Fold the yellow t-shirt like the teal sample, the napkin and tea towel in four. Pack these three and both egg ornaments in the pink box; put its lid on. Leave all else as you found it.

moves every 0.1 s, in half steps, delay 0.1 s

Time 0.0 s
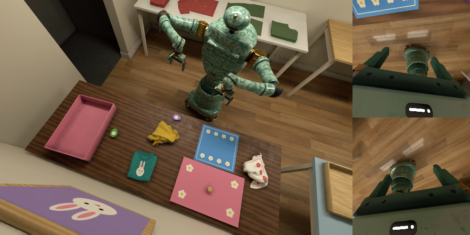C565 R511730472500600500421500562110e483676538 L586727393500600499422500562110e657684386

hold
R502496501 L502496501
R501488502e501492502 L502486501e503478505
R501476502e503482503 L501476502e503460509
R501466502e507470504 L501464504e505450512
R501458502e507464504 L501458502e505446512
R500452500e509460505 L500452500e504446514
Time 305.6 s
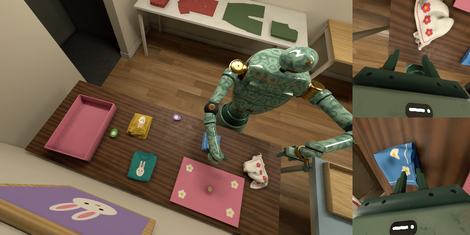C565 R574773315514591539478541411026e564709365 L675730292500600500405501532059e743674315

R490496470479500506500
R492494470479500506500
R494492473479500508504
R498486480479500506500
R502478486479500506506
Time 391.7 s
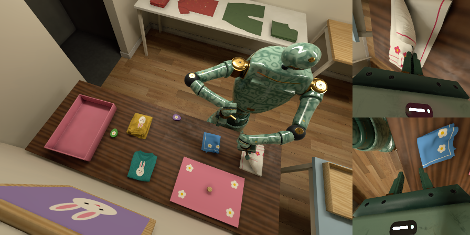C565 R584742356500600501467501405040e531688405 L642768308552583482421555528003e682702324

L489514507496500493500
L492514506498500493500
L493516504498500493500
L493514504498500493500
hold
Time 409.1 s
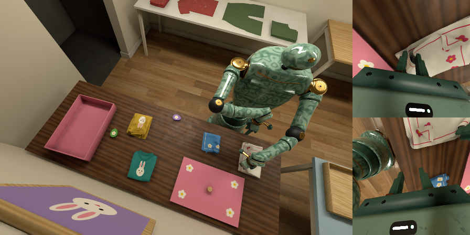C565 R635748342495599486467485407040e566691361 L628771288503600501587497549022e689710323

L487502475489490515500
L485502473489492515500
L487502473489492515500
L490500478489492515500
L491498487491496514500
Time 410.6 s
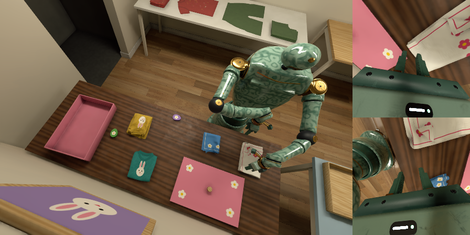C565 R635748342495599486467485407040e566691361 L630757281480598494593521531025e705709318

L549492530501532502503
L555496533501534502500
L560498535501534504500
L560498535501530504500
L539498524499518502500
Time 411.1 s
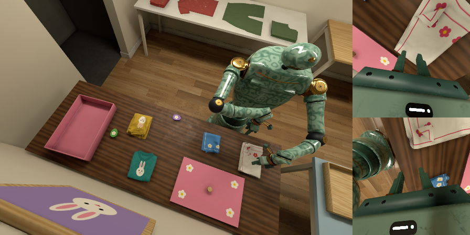C565 R635748342495599486467485407040e566691362 L642756287476597499597524505028e723711317

hold
hold
L500500500502500499500
hold
hold
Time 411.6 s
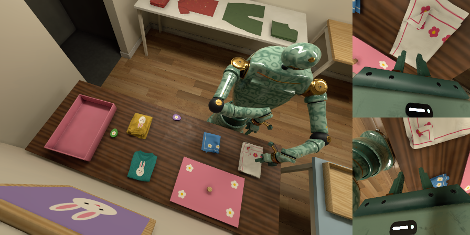C565 R635748342495599486467485407040e566691362 L648755291475597502597525494028e728712318

R497498503 L496502511500512500505
R496498505 L493506523498526499510
R494498505 L494508527498532499500
R492498506 L494508525498532499505
R491498508 L494508525501530498500
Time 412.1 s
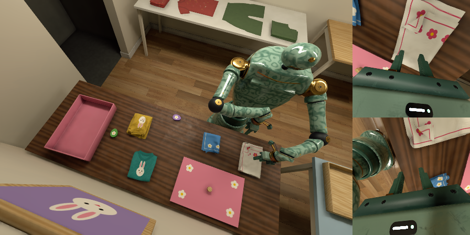C565 R634748343495599486467485407040e565690362 L647757295476597505595524479038e728713318

R489496507 L494510525501530498505
R488496507 L495510524500532500500
R488498507 L495512522498532499505
R487498509 L495512522498530499500
R485498508 L495512522501530498505
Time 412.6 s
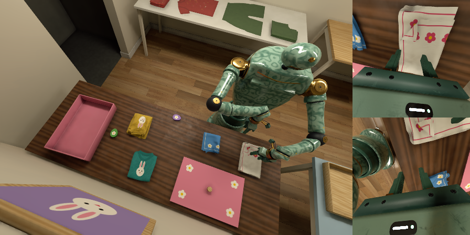C565 R631747344495599485467485407040e562690364 L646760301480597511585523452053e725715319

R483498509 L496512520501532498500
R483498509 L497512516498530499505
R481498509 L497514516498530499500
R481498509 L497514516498530499505
R480498511 L497514516500532500500
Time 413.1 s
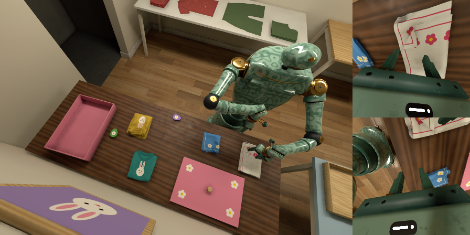C565 R626747346495599485467485407040e558689367 L645763305484598515568522430063e722717320

R480498511 L500514515501532498505
R480500511 L500514513499530498500
R478500510 L499516510498528499503
R478500510 L500516508500526500500
R478498510 L500516508500522500500
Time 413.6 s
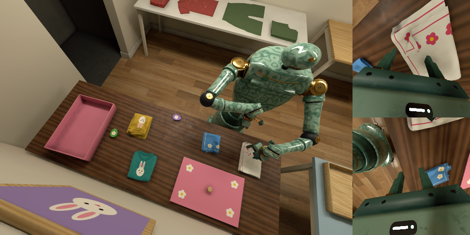C565 R621747349495599485467485407040e553689371 L645767309490598518546520414076e719719321

R476498511e478508523 L498516508500512500500
R471498512 L498518508
R469500513 L498520508
R467500513 L498522506
R466500515 L499522504
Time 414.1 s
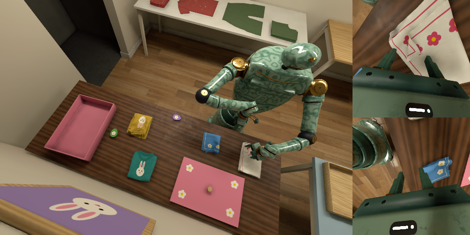C565 R614746352495599485467485407040e546690378 L644773311492598519537520409076e717722322

R467500513 L499518502
R478498510 L499512502
R493498504 L499504502
hold
hold
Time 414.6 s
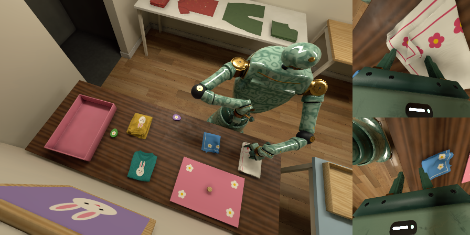C565 R607746355495599485467485407040e541690385 L644776311492598519537520409076e717724324

L498502508
L496502513
L495502515
L495502517
L495502517
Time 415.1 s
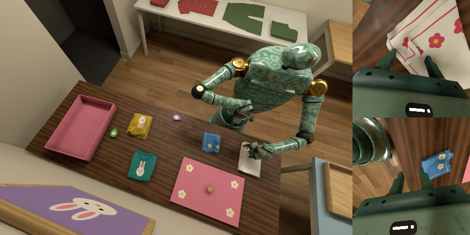C565 R607746354495599486467485407040e541690385 L643776313493598518537520409076e717724324

L494502519
L493502517
L493502517
L494502519
L494502519
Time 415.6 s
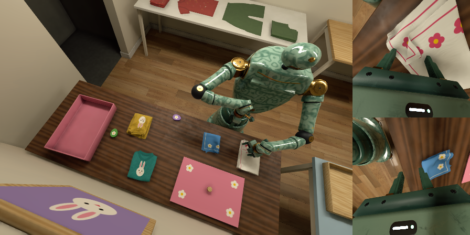C565 R607746354495599486467485407040e541690385 L642776316493598518537519409076e716725324

L494502519
L494502519
L494502519
L494502519
hold
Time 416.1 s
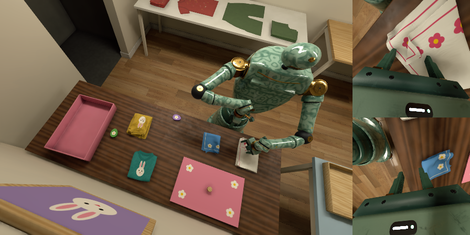C565 R607746354495599486467485407040e541690385 L640776320492598518537520409076e715725325

L498502506
hold
hold
L499498502
L499496504
L498496508
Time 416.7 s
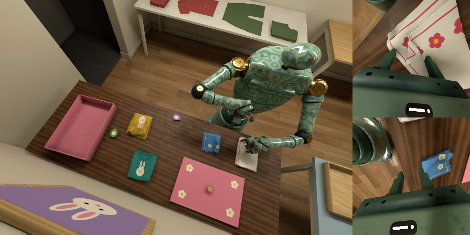C565 R607746354495599486467485407040e541690385 L639776322493598518537520409076e715725325

L496496511
L496498513
L495498515
L495500515
L494500513
